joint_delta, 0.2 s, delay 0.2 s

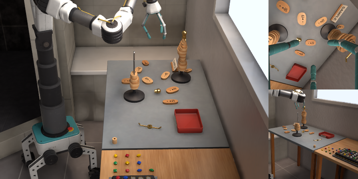R joints 67 56 -54 112 72 -106 65, 588 -345 334, 18 -8 -98, 93 -31 20, 85, tips 0 -49 200, 42 25 200, -42 25 200. Torso joints 481. Base. Camera -366 -2156 1285, 34 77 -54, 91 -41 0

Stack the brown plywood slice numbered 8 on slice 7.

R569369381384502536508499t500500500i500500500m500500500 B500500500
